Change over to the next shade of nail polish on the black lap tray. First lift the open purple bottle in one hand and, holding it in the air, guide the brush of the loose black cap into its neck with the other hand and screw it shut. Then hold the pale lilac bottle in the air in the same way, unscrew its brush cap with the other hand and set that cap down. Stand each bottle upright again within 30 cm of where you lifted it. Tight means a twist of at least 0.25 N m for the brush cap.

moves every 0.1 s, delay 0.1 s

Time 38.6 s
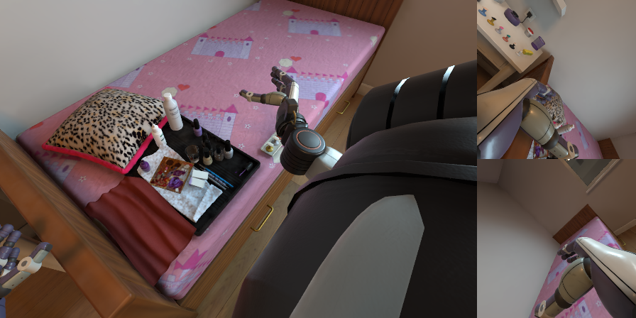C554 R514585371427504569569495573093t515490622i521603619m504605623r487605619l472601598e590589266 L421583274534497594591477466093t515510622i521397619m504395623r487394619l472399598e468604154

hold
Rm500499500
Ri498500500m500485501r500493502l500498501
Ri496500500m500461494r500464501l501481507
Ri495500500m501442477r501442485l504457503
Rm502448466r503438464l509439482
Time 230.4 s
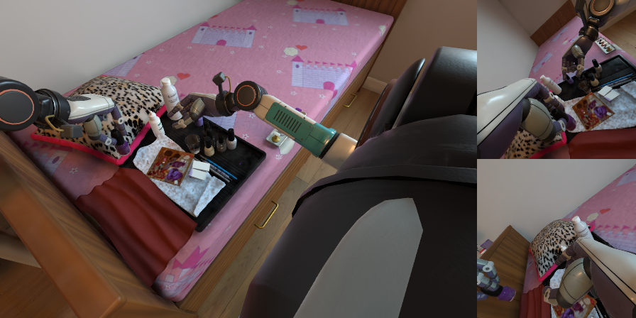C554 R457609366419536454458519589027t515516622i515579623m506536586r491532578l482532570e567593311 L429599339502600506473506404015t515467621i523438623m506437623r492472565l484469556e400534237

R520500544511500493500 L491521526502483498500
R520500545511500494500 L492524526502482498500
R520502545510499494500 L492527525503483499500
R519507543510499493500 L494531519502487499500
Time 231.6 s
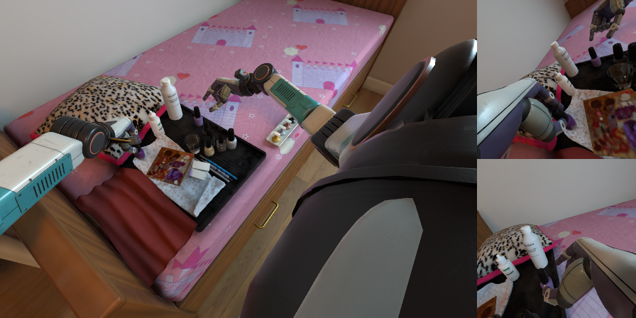C554 R474630404430563467458500591027t515516622i515579623m506536586r491532578l482532570e552588325 L423629357503599512513512402015t515468621i524438623m506436623r492472565l484469556e419559249

hold
hold
hold
hold
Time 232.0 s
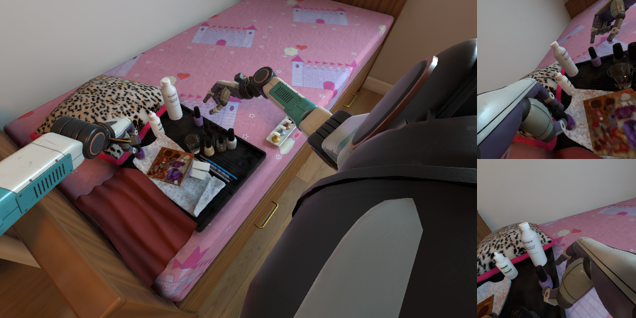C554 R474632404430563467458500591027t515516622i515579623m506536586r491532578l482532570e551588325 L423629357503599512513512402015t515468622i524438623m507437623r492472565l484469556e419559249

hold
hold
hold
hold
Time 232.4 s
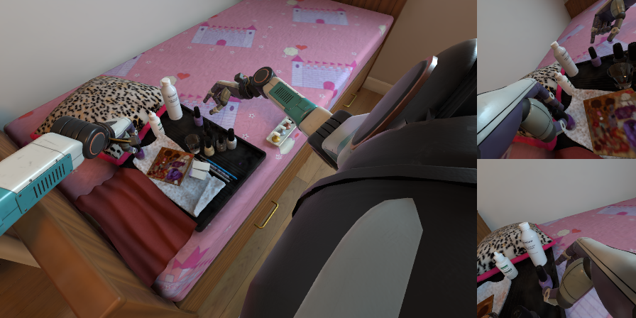C554 R474632404430563467458500591027t515516622i515579623m506536586r491532578l482532570e551588325 L423629357503599512513512402015t515468622i524438623m507437623r492472565l484469556e419559249

hold
hold
Lt502487495
hold
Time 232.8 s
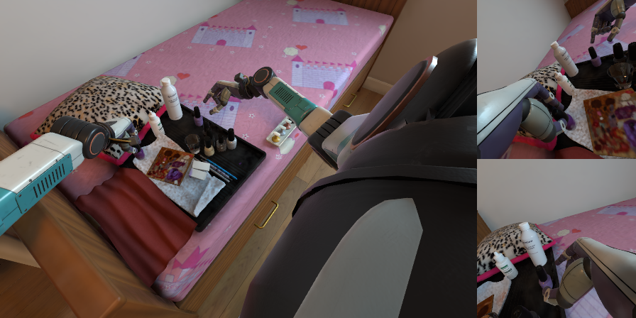C554 R474632404430563467458500591027t515516622i515579623m506536586r491532578l482532570e551588325 L423629357503599512513512402015t515468622i524438623m507437623r492472565l484469556e419559249

hold
hold
hold
hold
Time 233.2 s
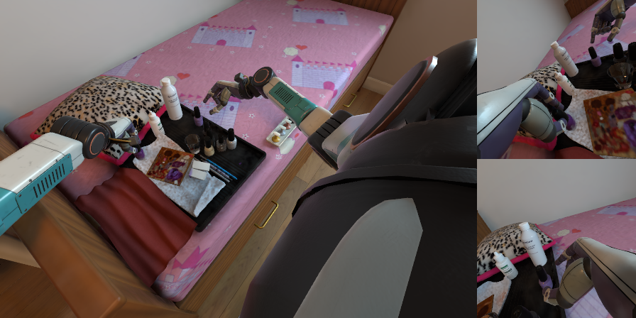C554 R474632404430563467458500591027t515516622i515579623m506536586r491532578l482532570e551588325 L423629357503599512513512402015t516468621i524438623m507437623r492472565l484469556e419559249

hold
hold
hold
hold
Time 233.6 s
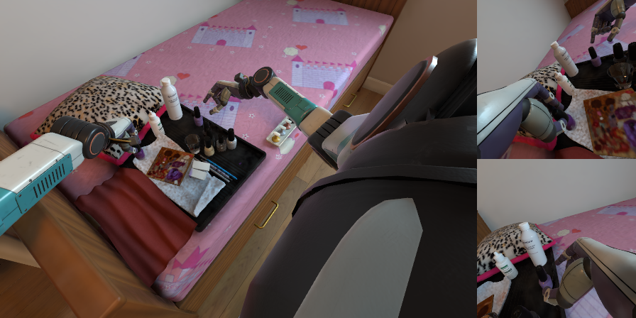C554 R474632404430563467458500591027t515516622i515579623m506536586r491532578l482532570e551588325 L423629357503599512513512402015t516468621i524438623m507437623r492472565l484469556e419559249

hold
hold
hold
hold
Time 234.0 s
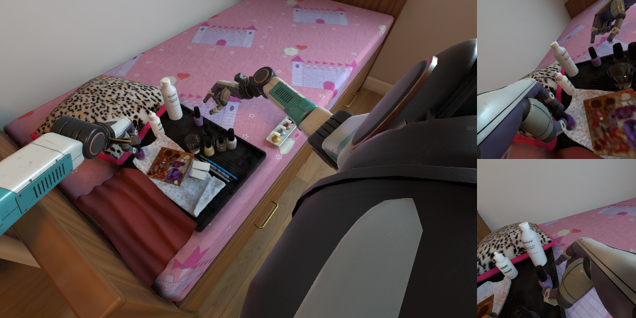C554 R474632404430563467458500591027t515516622i515579623m506536586r491532578l482532570e551588325 L423629357503599512513512402015t516468621i524438623m507437623r492472565l484469556e419559249

hold
hold
hold
hold
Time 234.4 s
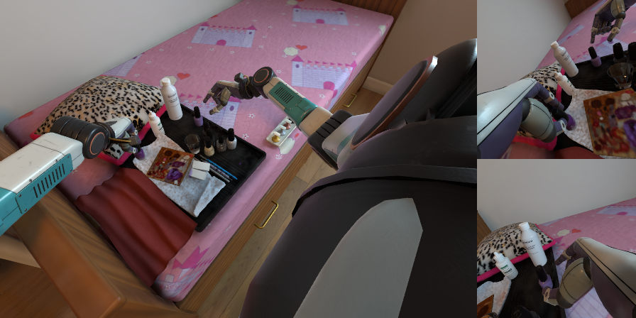C554 R474632404430563467458500591027t515516622i515579623m506536586r491532578l482532570e551588325 L423629357503599512513512402015t516468621i524438623m507437623r492472565l484469556e419559249

hold
hold
hold
hold
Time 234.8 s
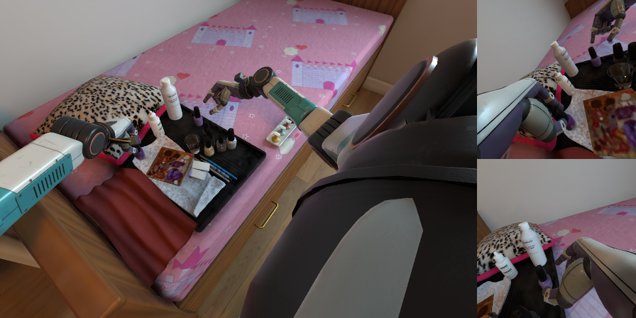C554 R474632404430563467458500591027t515516622i515579623m506536586r491532578l482532570e551588325 L423629357503599512513512402015t516468621i524438623m507437623r492472565l484469556e419559249

hold
R499499499 L499499499m499506498
hold
hold
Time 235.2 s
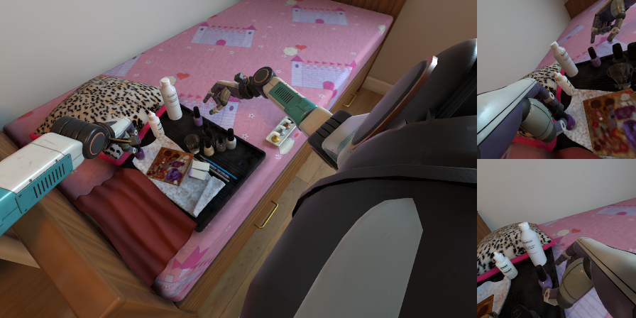C554 R474632404430563467458500591027t515516622i515579623m506536586r491532578l482532570e551588325 L423629357503599512513512402015t516468621i524438623m506437623r492472565l484469556e419559249

hold
hold
hold
hold
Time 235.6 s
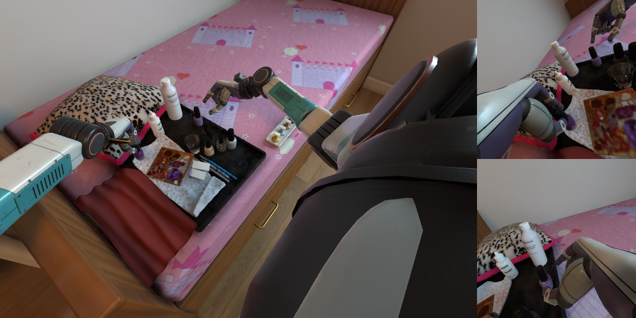C554 R474632404430563467458500591027t515516622i515579623m506536586r491532578l482532570e551588325 L423629357503599512513512402015t516468621i524438623m506437623r492472565l484469556e419559249

hold
hold
hold
R502500500
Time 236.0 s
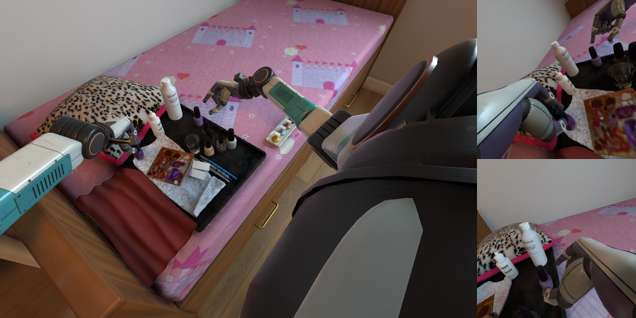C554 R474632404430563467458500591027t515516622i515579623m506536586r491532578l482532570e551588325 L423629357503599512513512402015t516468621i524438623m506437623r492472565l484469556e419559249

hold
R501499500
hold
hold
